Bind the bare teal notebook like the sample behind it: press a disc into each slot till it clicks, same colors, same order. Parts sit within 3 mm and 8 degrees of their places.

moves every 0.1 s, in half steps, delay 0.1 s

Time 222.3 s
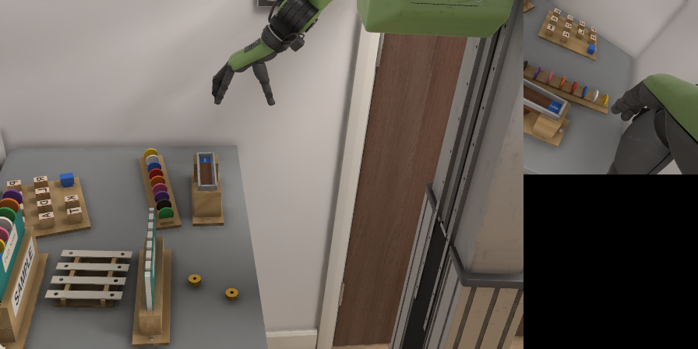C533 R500648558500600500400500501096t515488623i521606624m504606625r487607622e573548579

hold
Rm500498500
Ri498500500m500481499r500489501
Ri496500500m500456485r500458494
Ri495500500m502446462r502437467
Rm502460457r503451448
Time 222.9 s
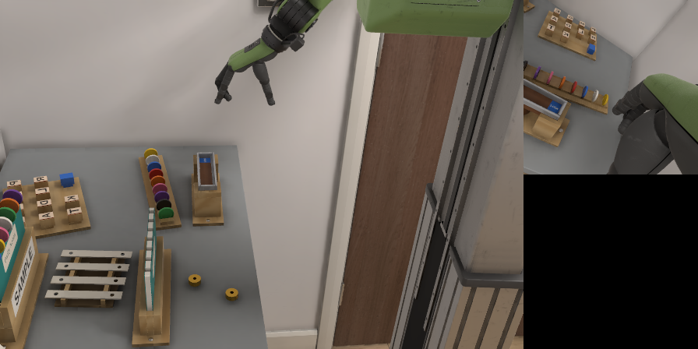C533 R500648558500600500400500501085t515488623i518605624m504571617r487575620e573548579

Ri498500500m502484470r502480458
Rr501497480
Rm500499494r500499493
Rt500501500i500499500m500500496r500500495
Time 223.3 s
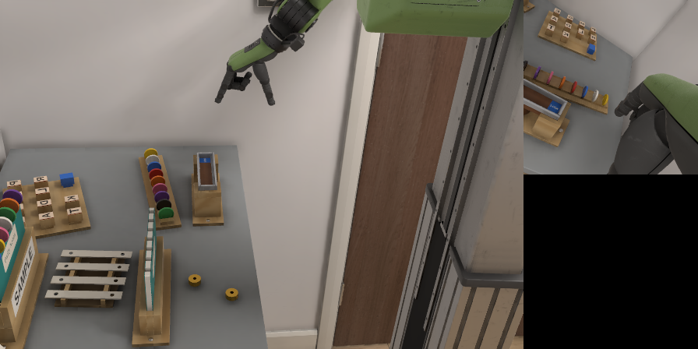C533 R500648558500600500400500501072t515488623i515605624m506544578r490540570e573548579

R496498493501508501500t500509501i500491501m500500497
R489494486504522504500t500514501i500488501
R485490479506532506500t500515501i500485501
R486488474504534504500t500513500i500486500
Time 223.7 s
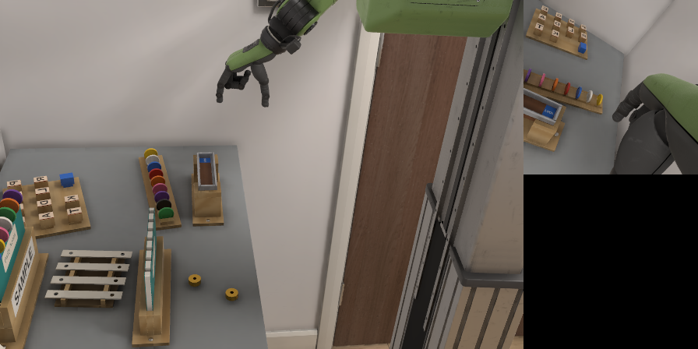C533 R499648556498600502401498511055t515499624i515594625m506544575r490540566e575552577

R486486472501534504500t500503500i500497500
R488484470501536501500t500511500i500490500m500500498r500500499
R489484469500536500500t500505500i500496500m500500499r501500500
R491482465499532499500t500508500i500491500r500500499
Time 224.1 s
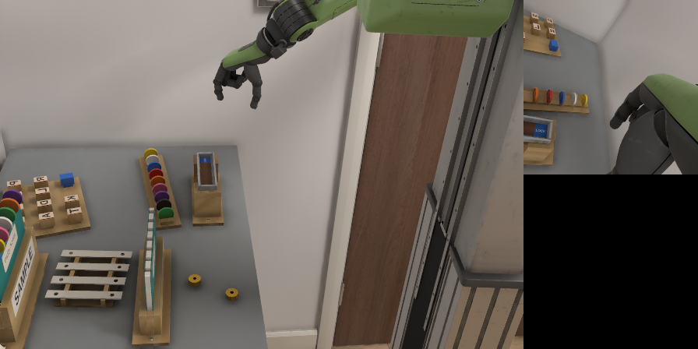C533 R496644550497600504407496537037t515511625i515582625m506544574r490540566e582566569

R493484473499524499500t501518498i501482498m500500497r500500497
Rt500499500i500502500m500500501r500500501
R500500497
Rm500500502r500500502
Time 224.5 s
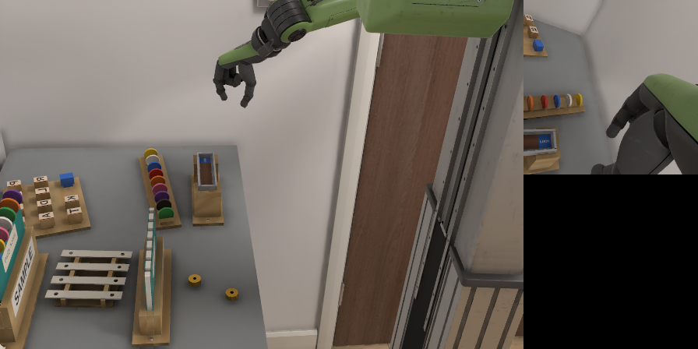C533 R495642546498600503413497550025t516519624i516575625m506544573r490540565e584577561

hold
B500500503
R500498500500500500500 B500500511
B500500523
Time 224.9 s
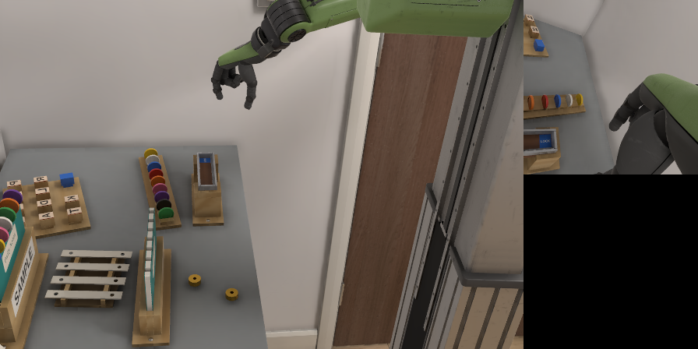C533 R494642545498600503413497549035t515512624i515581625m506544574r490540566e584577560

R499500499 B500500535
B500500546
B500500555
R499500499 B500500563
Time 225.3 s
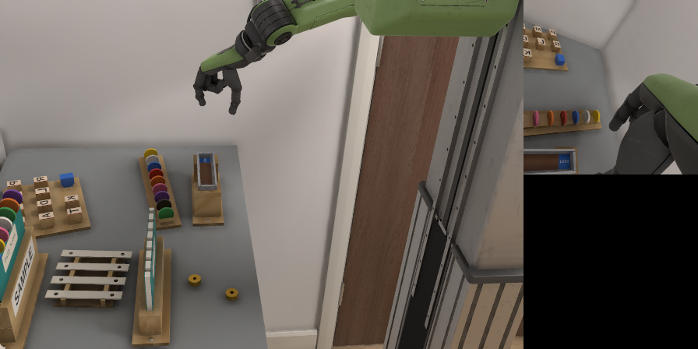C533 R485642536498600503408497539035t515512624i515581625m506544574r490540566e574577561

B500500569
R500500497 B500500574
B500500577
B500500579
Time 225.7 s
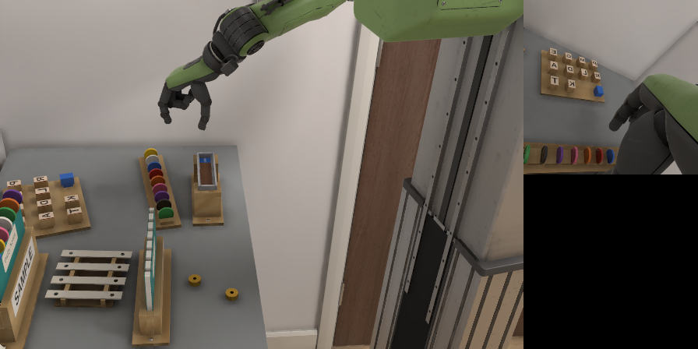C533 R470642516497600502402497519035t515512624i515581625m506544574r490540566e553577559

B500500579
B500500577
B500500573
B500500568
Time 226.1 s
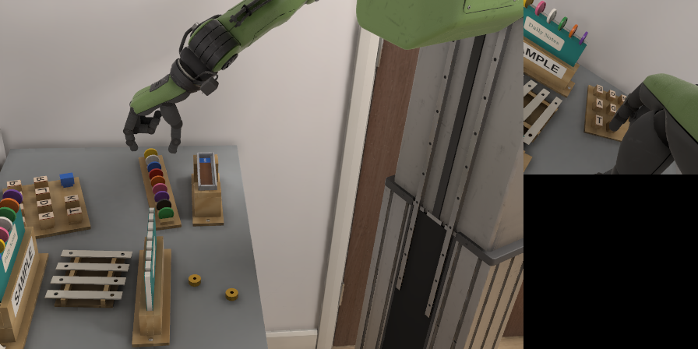C533 R459642490497600502400497495035t515512624i515581625m506544574r490540566e529577552

B500500561
B500500553
B500500543
B500500532
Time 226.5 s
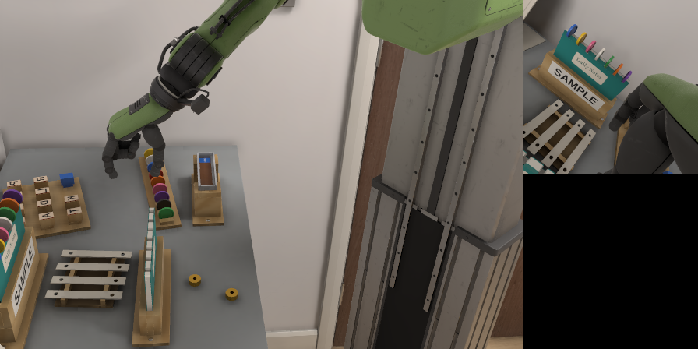C533 R455642470497600501403497478035t515512624i515581625m506544574r490540566e512577542

R500500503 B500500521
B500500510
B495500507
B483500515
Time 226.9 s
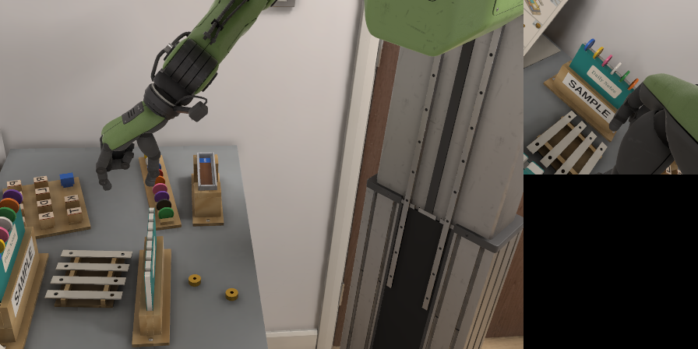C533 R454642464497600501404497472035t515512624i515581625m506544574r490540566e506577538

B469499529
B457498543
R507496504 B448498551
B441497557
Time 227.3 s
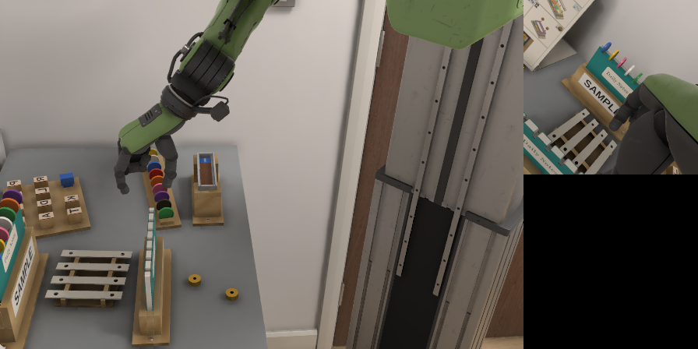C533 R463642462497600501407497463035t515512624i515581625m506544574r490540566e508577541

B438497561
B439497560
R499500499 B443497556
B450497550
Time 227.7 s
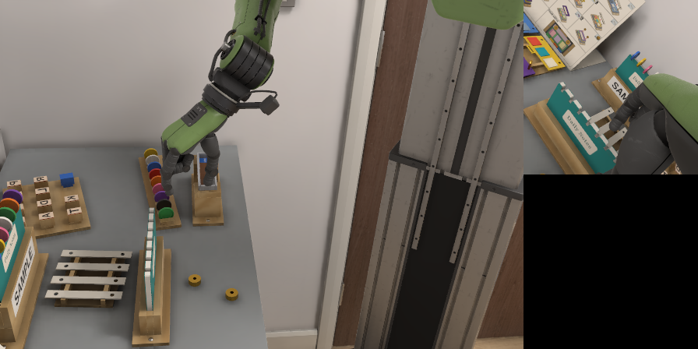C533 R481642464496600500415497447035t515512624i515581625m506544574r490540566e511577548

B459498540
R497502497 B471499526
B485499513
R496502499
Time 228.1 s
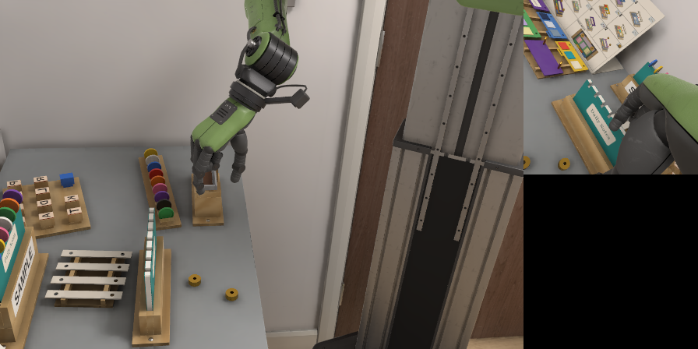C533 R492642466496600499421497438035t515512624i515581625m506544574r490540566e512577553

hold
hold
hold
hold
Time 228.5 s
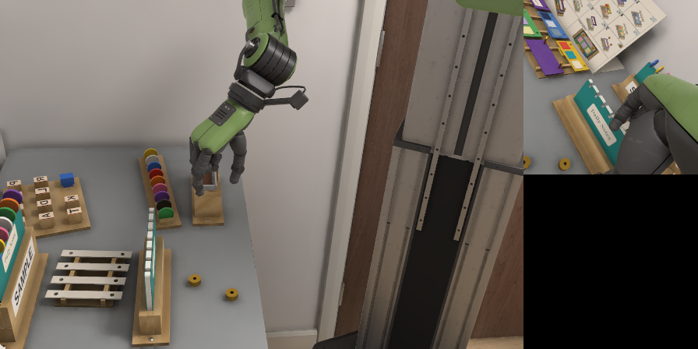C533 R491642465496600500421497438035t515512624i515581625m506544574r490540566e511577554

hold
hold
R500500497
hold
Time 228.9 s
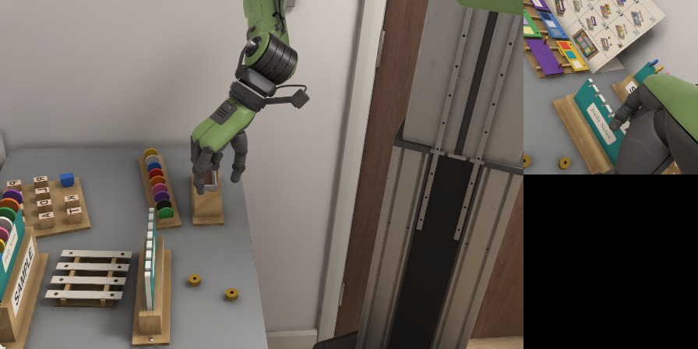C533 R491642466496600500421497438035t515512624i515581625m506544574r490540566e511577554

hold
R490492507501504501500
R472482517504508504500
R453470526507514510500
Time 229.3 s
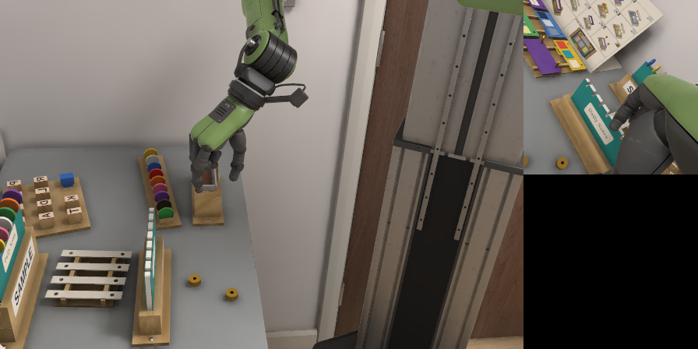C533 R490641467495600500420497440035t515512624i515581625m506544574r490540566e510576554

R439460535511518514500
R432458539511522517500
R430458543511522520500
R429466547511522523500
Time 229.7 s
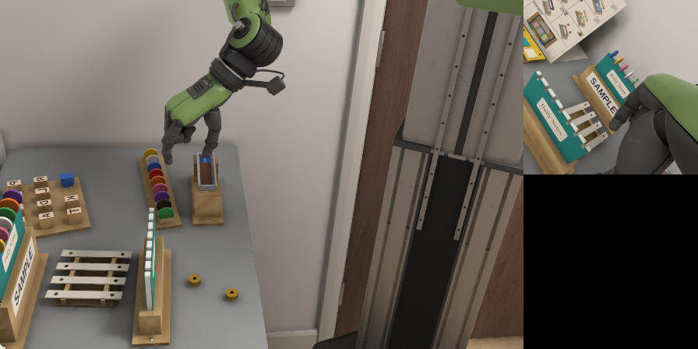C533 R476633475486599509413492451035t515512624i515581625m506544574r490540566e495559551

R427478551511522523500
R433500560513522519500
R441520566511518511500
R454540573507514501500
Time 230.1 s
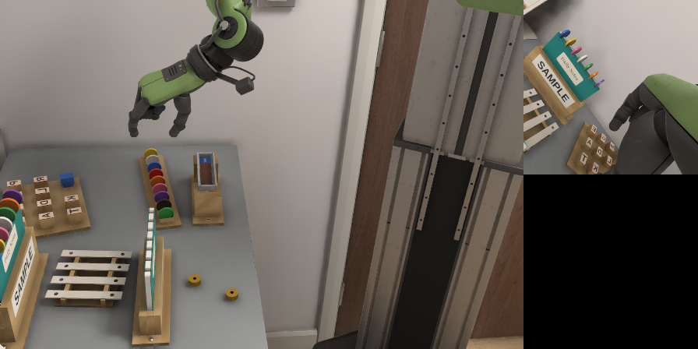C533 R461630487474594520408482464035t515512624i515581625m506544574r490540566e483541542

R468554576504512493500
R484564575500512486500
R496566574496510482500
R505566571493510479500
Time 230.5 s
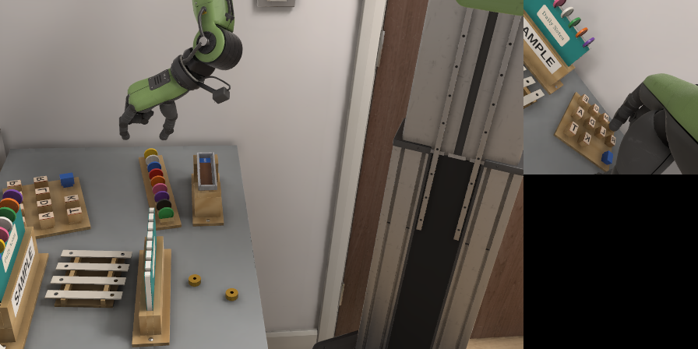C533 R455642503482595524405489472035t515512624i515581625m506544574r490540566e484540543

R512562567490510479500
R515552558492508480500
R515540547493506484500
R511526531496506490500
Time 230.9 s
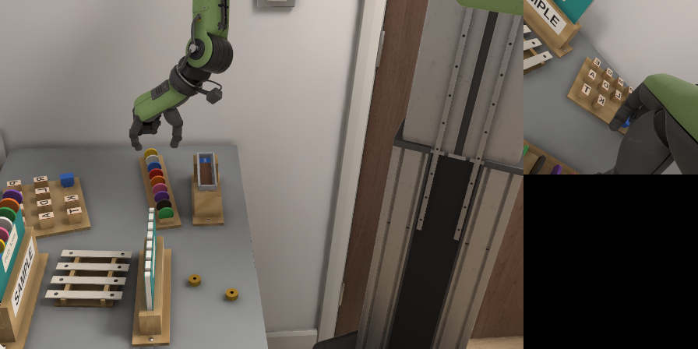C533 R458655516498598518402502478035t515512624i515581625m506544574r490540566e489544551

hold
hold
R501498499500500500500
hold
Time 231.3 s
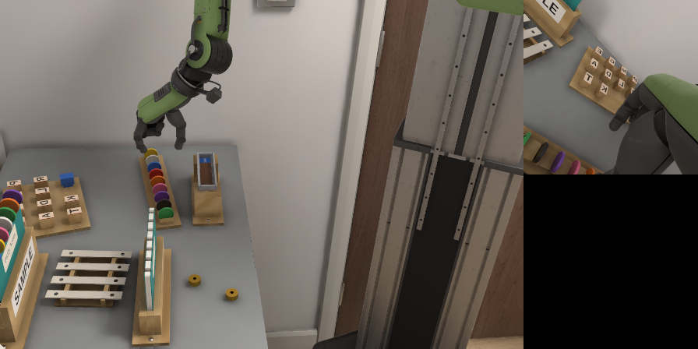C533 R459657519501599517402504480035t515512624i515581625m506544574r490540566e492545553

R500504500499500499500
R497526500494496497500
R497550500490494496500
R499568499487494496500
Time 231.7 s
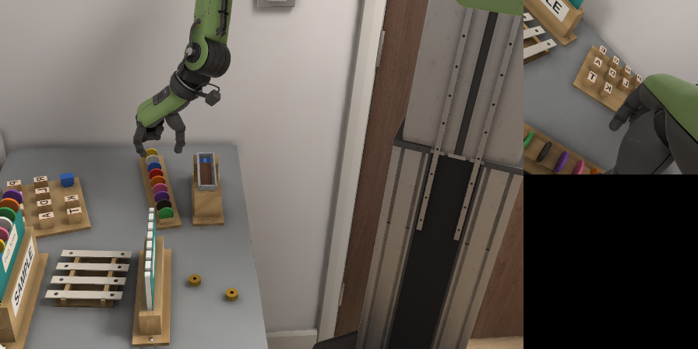C533 R459661519502599514402505479035t515512624i515581625m506544574r490540566e494548555

R499574496487492496500
R499568493487490496500
R497552491490492498500
R497528494494496500500
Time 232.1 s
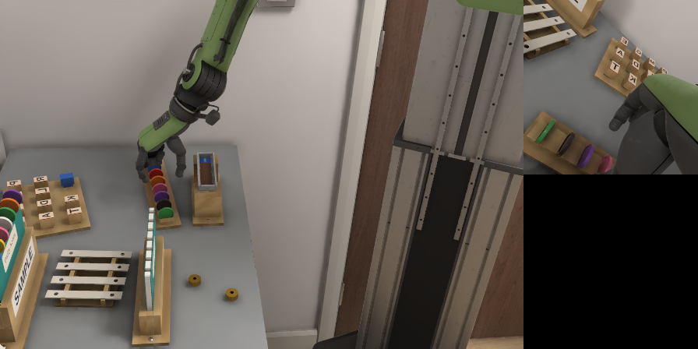C533 R459676518505600505404506472035t515512624i515581625m506544574r490540566e508567559

hold
hold
hold
hold
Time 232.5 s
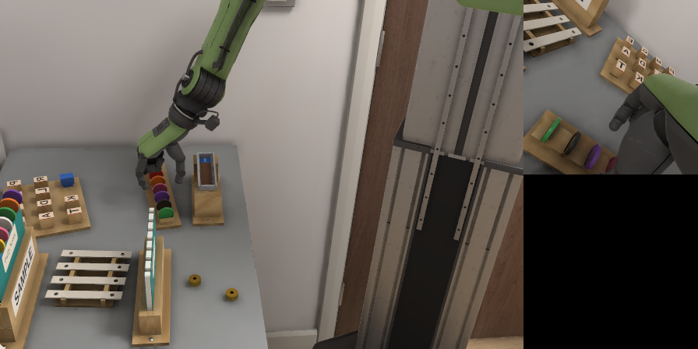C533 R459678518505600504404506471035t515512624i515581625m506544574r490540566e510571558

R501514499t500506500i500495500
R500526500
R500530500t500506500i500495500
R500526500t500504500i500495500
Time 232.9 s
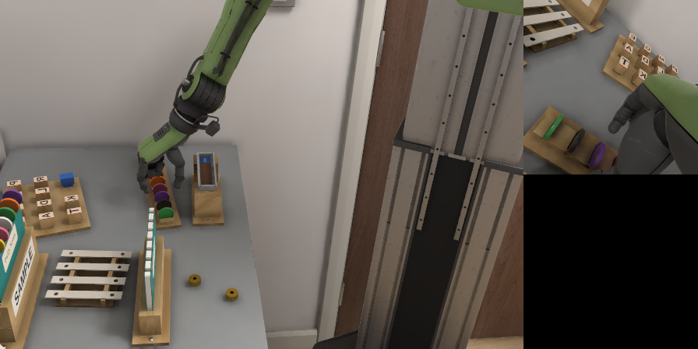C533 R459681518505600504404506471029t515517624i515577625m506544574r490540566e512574557

R500520500500500500500t500504500i500495500
R499512499t500504500i500495500
R499506499t500504500i500495500
Rt499504500i499495500
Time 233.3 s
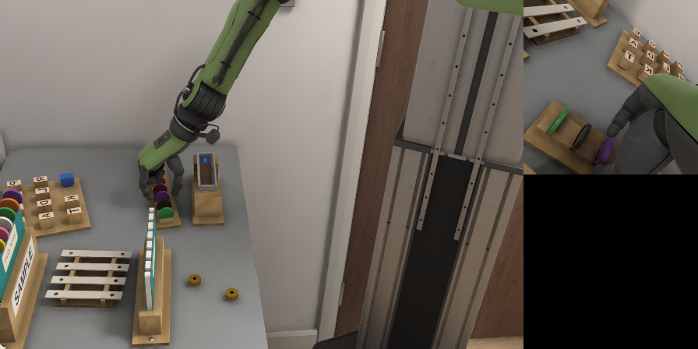C533 R459685518504600503404505471021t516522625i516571625m506544574r490540566e515579554

Rt499504500i499495500
Rt500505500i500495500
Rt500502499i500497499
Rt501506498i501493498m500500499r500500499
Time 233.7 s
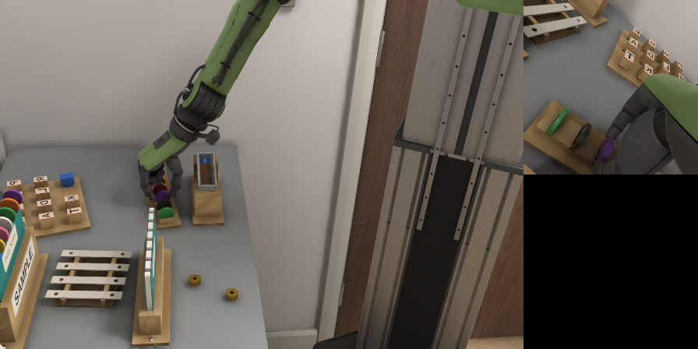C533 R459685518504600503404505471016t515525625i515568626m506544574r490540566e515579554

R500496500t501511497i502488497m500500497r500500497
R500480500t501513497i502488497
R499462499t501513497m500500497r500500497
R496450484501502501500i501488497m500500497r500500497
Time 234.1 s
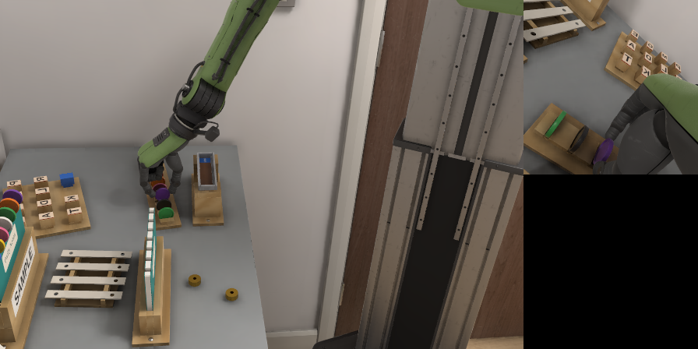C533 R459682518504600504404505471015t515525624i516566625m506544571r490540563e514577555

R492446466501504504500m500500497r500500497
R495444443501506507500m500500497r500500497
R501446426501508507500
R507448415500508508500m500500497r500501497
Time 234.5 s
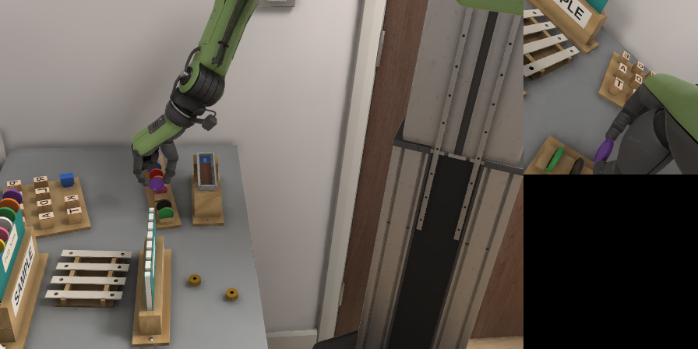C533 R457671509501600505403502475014t515526624i515566625m506544567r490540560e507569557

R511448408497508508500
R515452407497508508500m500500497r500501498
R515456410499508507500
R514464417499508504500m500501498r500501499
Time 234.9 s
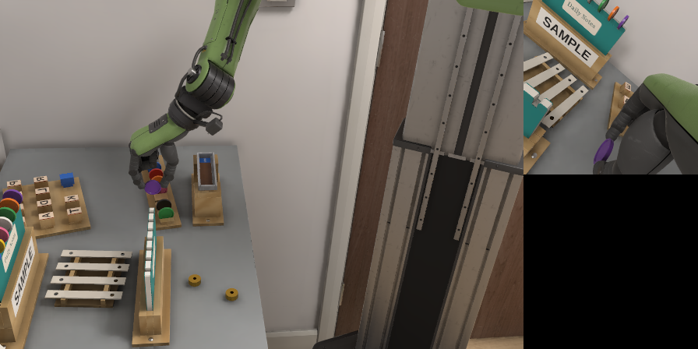C533 R459660489495600503402496481014t515526624i515566625m506544564r490542557e505571553

R514474425497510503500
R509488441499508499500
R508498456499506499500
R503504477
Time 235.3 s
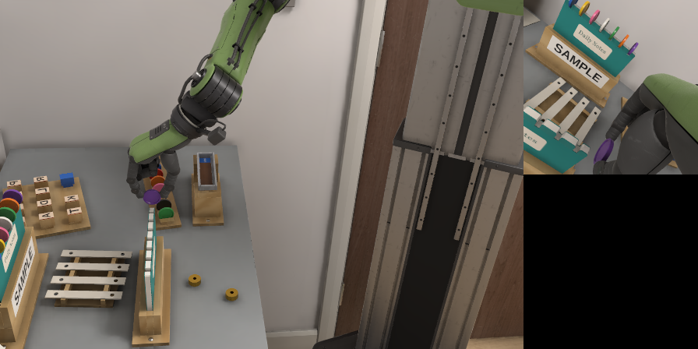C533 R461656474494600503401495487015t515526624i515566625m506545563r490542556e509582545

R501502493
R500500500500500500500
hold
R500502497
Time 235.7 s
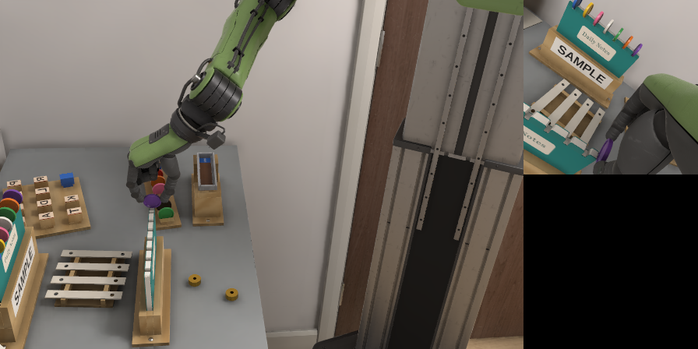C533 R462656473495600502401495488015t515526624i515566625m506545563r490542556e510585542

R499506490496500499500
R499512484494500497500
R499512487
R500510494t501506499i501494499r499501499
